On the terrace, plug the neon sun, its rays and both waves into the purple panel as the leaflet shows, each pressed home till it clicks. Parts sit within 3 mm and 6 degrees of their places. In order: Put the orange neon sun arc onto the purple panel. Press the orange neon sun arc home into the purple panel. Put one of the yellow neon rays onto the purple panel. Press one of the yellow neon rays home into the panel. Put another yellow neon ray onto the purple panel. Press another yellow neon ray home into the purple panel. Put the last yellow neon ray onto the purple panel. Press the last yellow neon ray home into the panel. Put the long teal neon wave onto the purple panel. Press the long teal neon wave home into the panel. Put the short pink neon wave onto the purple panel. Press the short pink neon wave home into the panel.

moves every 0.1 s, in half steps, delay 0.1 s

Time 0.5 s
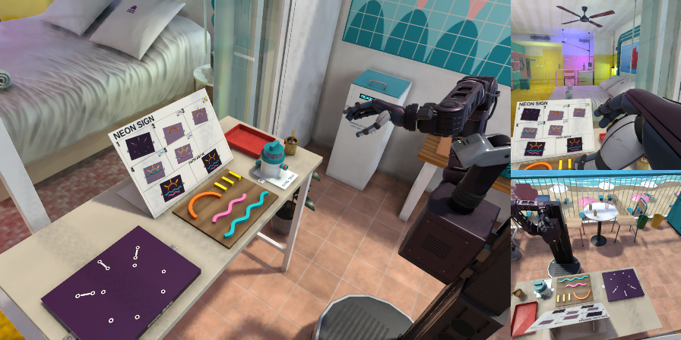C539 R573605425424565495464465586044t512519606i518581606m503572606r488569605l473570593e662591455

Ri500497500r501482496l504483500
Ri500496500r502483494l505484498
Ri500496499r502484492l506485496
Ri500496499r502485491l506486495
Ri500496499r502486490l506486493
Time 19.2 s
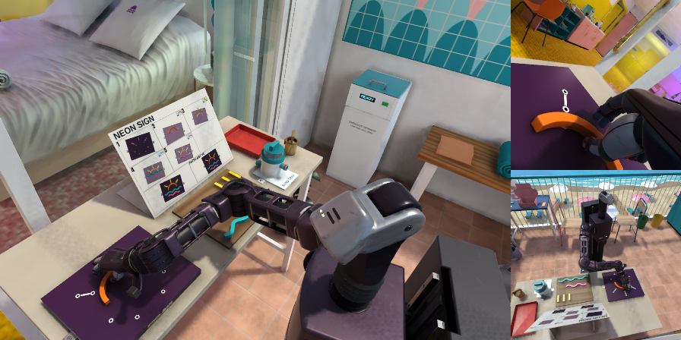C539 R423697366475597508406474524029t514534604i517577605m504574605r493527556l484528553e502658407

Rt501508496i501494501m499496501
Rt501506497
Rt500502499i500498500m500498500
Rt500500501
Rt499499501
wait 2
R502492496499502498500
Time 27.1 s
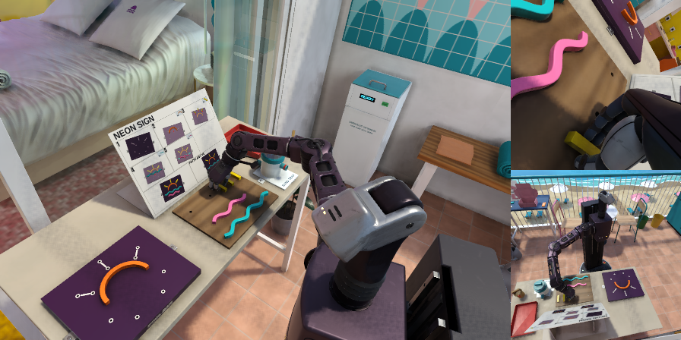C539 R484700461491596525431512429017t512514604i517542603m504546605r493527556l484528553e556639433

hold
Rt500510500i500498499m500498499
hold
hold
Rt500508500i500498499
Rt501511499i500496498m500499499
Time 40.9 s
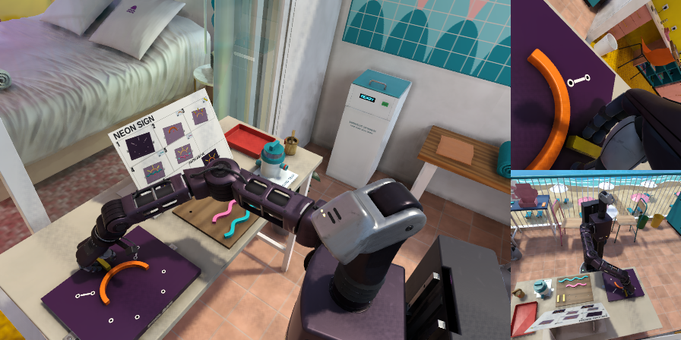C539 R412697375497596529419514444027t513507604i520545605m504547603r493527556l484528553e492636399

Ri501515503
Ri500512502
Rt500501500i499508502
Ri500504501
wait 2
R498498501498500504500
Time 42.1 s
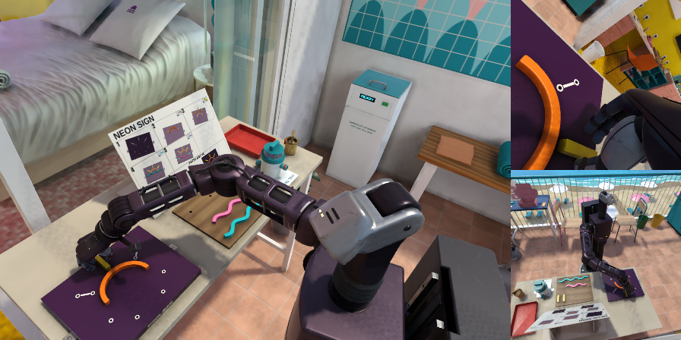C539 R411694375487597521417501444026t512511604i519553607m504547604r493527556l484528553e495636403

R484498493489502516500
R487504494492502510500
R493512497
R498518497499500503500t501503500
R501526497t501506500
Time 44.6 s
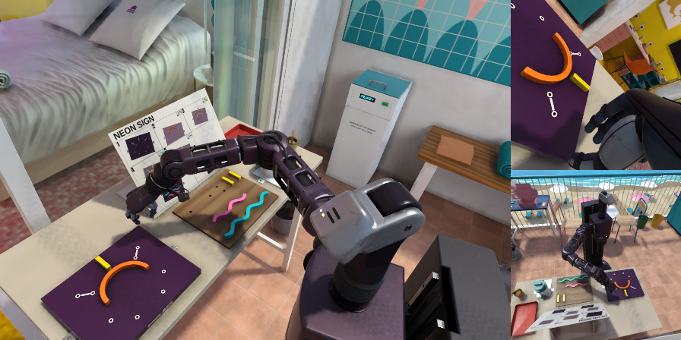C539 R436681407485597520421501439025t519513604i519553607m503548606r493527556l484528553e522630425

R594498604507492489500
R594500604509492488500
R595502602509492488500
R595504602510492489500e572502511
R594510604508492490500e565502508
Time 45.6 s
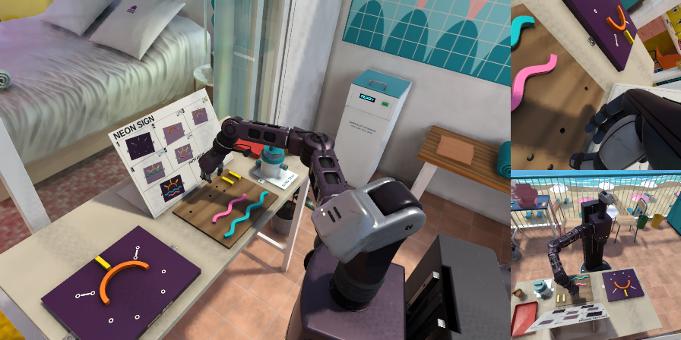C539 R481684458497595532431521431025t518513605i519553607m503548606r493527556l484528553e555633433

R551542558506496494500
R528546532
R509536511
R500520500502500499500
R499504498
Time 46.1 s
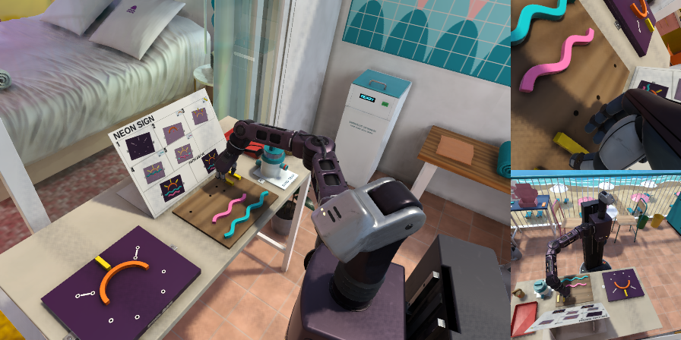C539 R490693468499594534433525430025t518513605i519553607m503548606r493527556l484528553e557636433

hold
hold
Rt500498500i498492498m500494497
Ri498487495
Rt500498500
Ri499493496
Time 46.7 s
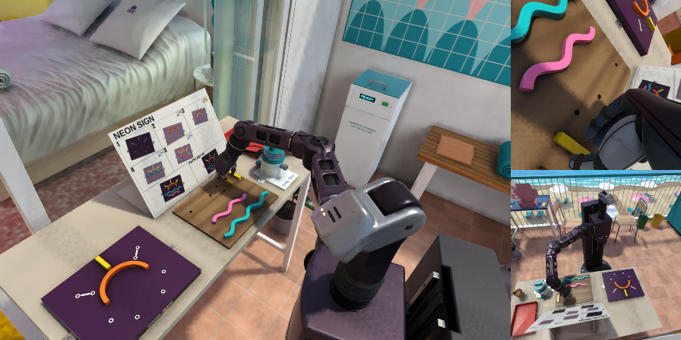C539 R490694469499594535433525430018t518511605i518543603m503543603r493527556l484528553e557637433

hold
Ri500498499
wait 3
R498510497
R497522495
R498530497499498498500
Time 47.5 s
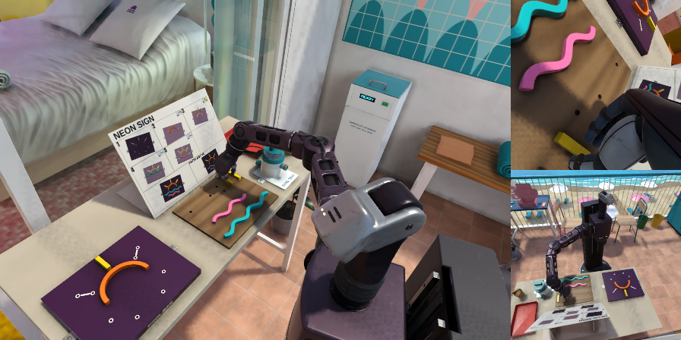C539 R490695468499594535433525430016t518511605i517538601m503542603r493527556l484528553e557637433

R499528498
R499524498
R500518500
R500510500
hold
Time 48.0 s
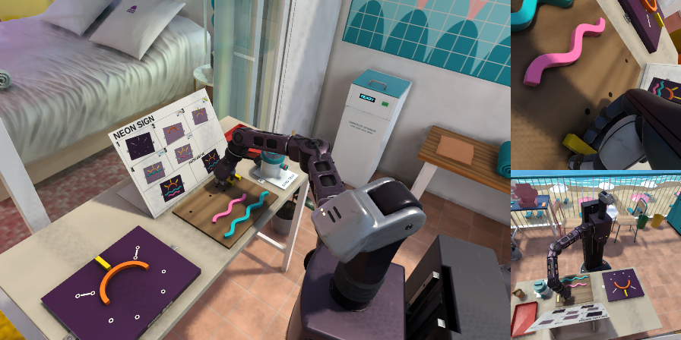C539 R490701469500594534434525429016t518511605i517538601m503542603r493527556l484528553e554639433

hold
hold
Rt501511500i500498498m500498498
hold
hold
Rt499510499
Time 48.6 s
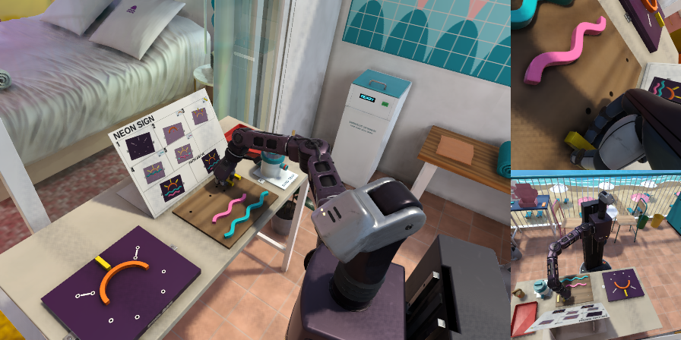C539 R490701469499594534434525429009t519517605i517538600m503540601r493527556l484528553e554639433

Rt497514498i499497498
Rt496517497i499495497
Rt495518496i499493496m501500500
Rt495518495i500492495
Rt495518496i500490494m501498499
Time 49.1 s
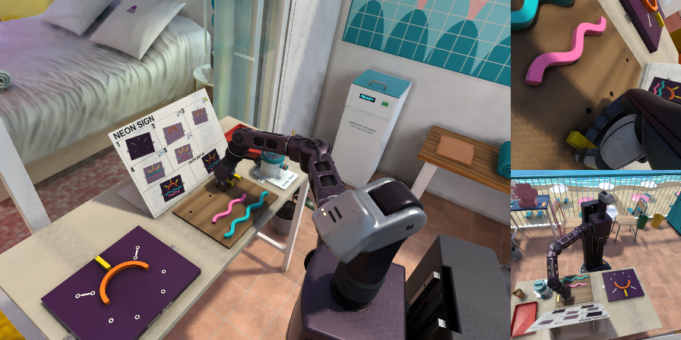C539 R490701469499594534434525429007t515520605i518538600m504541601r493527556l484528553e554639433

hold
hold
R501484497
R498466497e505482501
R496440493500502500500
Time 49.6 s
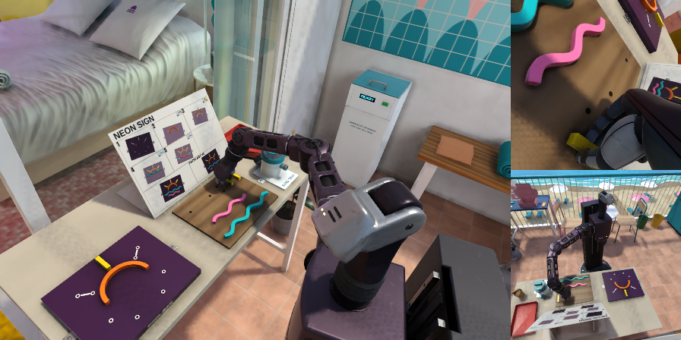C539 R490700469499594534434525429007t512520605i516538600m504542602r493527556l484528553e554639433

R491426485500504500500t498503499i501497499m499498499
R473428458500512500500t499505497i501496498m499496498
R450442432498522501500t499505497i500494496m499494496
R434460412499528503500t500507497i499492495m500493496
R428474406499530503500t501510498i499492495m501494496
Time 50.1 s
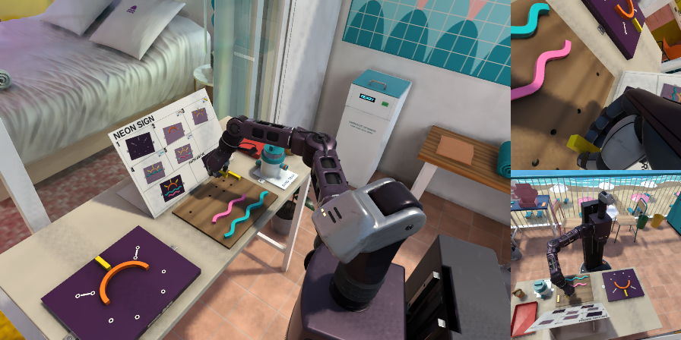C539 R483685460503594534427525436008t511517604i516537599m502540600r493527556l484528553e556634433

R425482400498530504500t502514498
R426486399497532502500e459482497
R425490398498532504500
R426492399498532504500
R426496399498530504500
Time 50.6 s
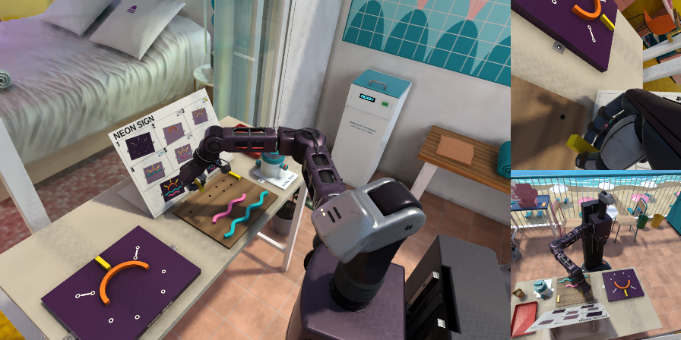C539 R466681437509594532413523457007t512517605i518535598m503539600r493527556l484528553e548630433

R425498400498532504500
R427504401498532504500
R427506401498532504500
R427510401499530503500e405490461
R427512401500532504500e402490453
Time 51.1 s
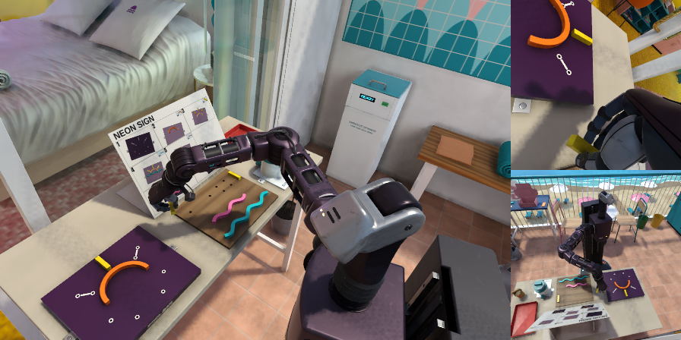C539 R448682413514595527404520480007t512517605i518535598m503539600r493527556l484528553e529628428

R427516401500532504500e402494444
R431520404500530504500
R438530416499526503500
R454536434499520503500
R474540460499512503500
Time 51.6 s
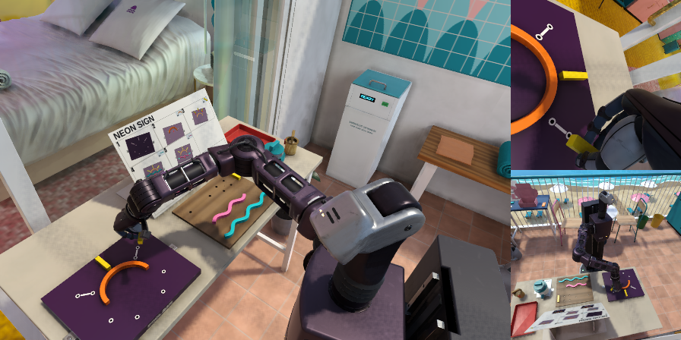C539 R431688391519595523402518504007t512517605i518535598m503539600r493527556l484528553e506628414

R489538481
R500526496501502502500
hold
hold
hold
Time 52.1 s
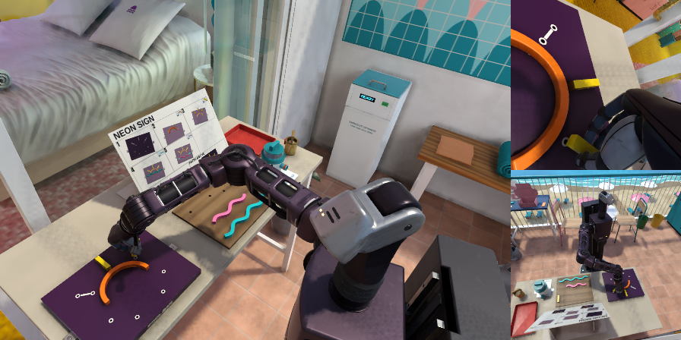C539 R429694388519596523402517508007t512517605i518535598m503539600r493527556l484528553e501632410

hold
hold
hold
R502498499
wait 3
R501502497497498499500
R498506497491496496500
R498508497490496494500
R499506498
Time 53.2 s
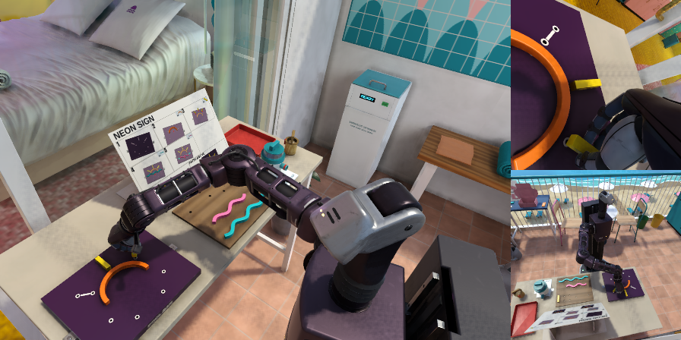C539 R429695388520596519402519506007t512517605i518535598m503539600r493527556l484528553e501633410

R501506497
R501506497
R501508497
R502508499
R502508499
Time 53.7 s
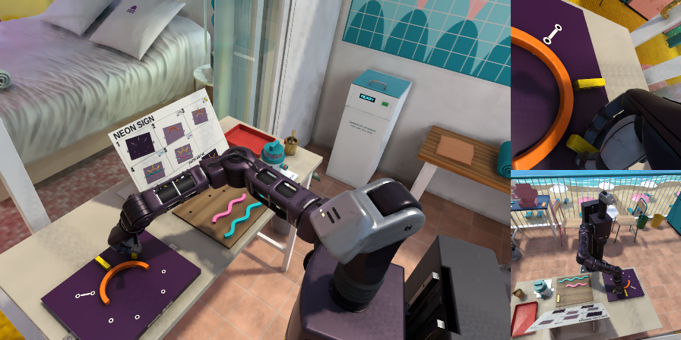C539 R429697388521596518402520505007t512517605i518535598m503539600r493527556l484528553e501634410

R502506499
R501504497
R501502497
Rt501510499i499502501m501503502
Rt502514499i500503502m501505503
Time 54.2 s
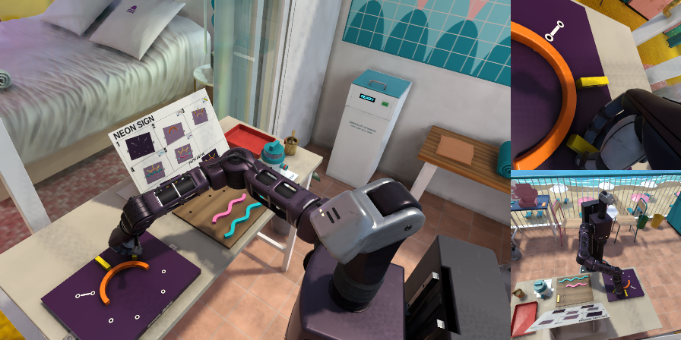C539 R429698388521596518402520505007t512517605i518535598m503539600r493527556l484528553e501635410

Rt502517499i499503502m501506504
Rt500506499i499506504m501507505
Rt497487498m500503503
Rt498487497i500505503
Rt499491497i502501501m499500500
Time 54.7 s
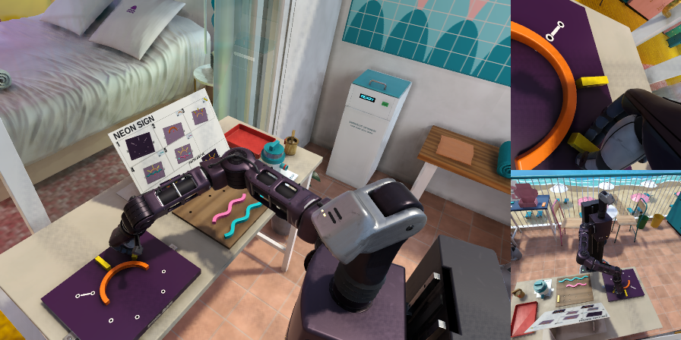C539 R429698388521596518402520505017t511514605i516542603m504545605r493527556l484528553e501635410

Rt499495500i502501501m498501501
Ri502500500m499501501
Ri502499499
Ri501499498m501501500
Ri500499499m502501500
Rt500501500i499500500m502502500
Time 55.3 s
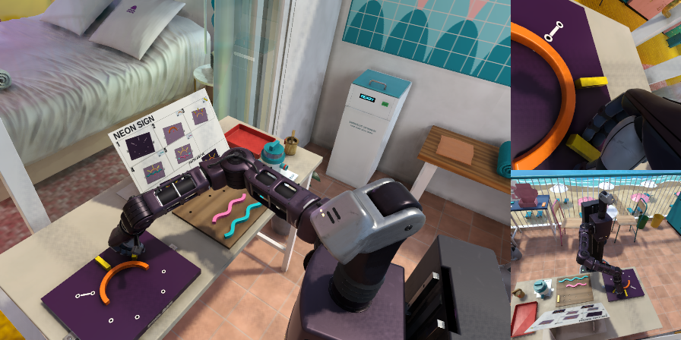C539 R429698388520596518402520505023t510506604i519540602m503545605r493527556l484528553e501635410

Rm502502501
Rm500503502
Ri499500500m498503503
Rm497504503
R502496499500502504500m496504503
R500486500502502511500m496505502
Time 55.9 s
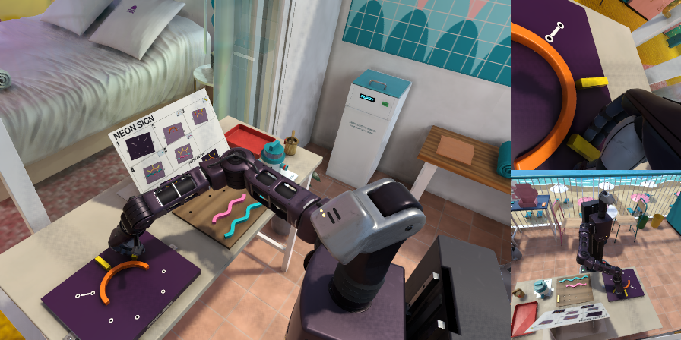C539 R429698387520596518402520505023t510507604i518540602m503545605r493527556l484528553e501635410

R498478501504504519500m498505502e515486514
R499472498506504526500m501501499e516486516
R497474499508506530500t500502500i500501501m503497498e520494518
R488480500508506533500t500503500e515504514
R484490500507504528500t500503500m501497499e510508508
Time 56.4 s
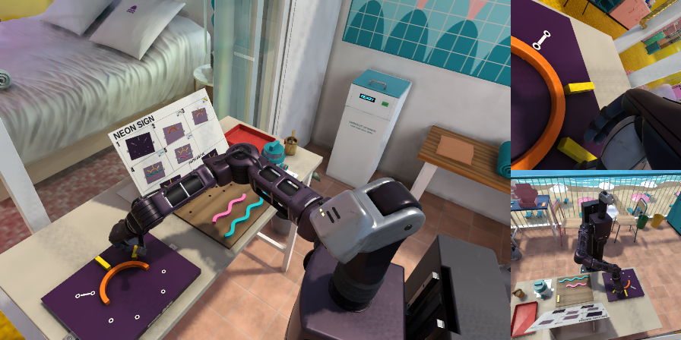C539 R428693388505598521400504508024t510507604i518541602m502548606r493527556l484528553e504633413

R486500499505502520500
R492506498504502511500t500502500
R496514498
R501518497
R502524499t501501500
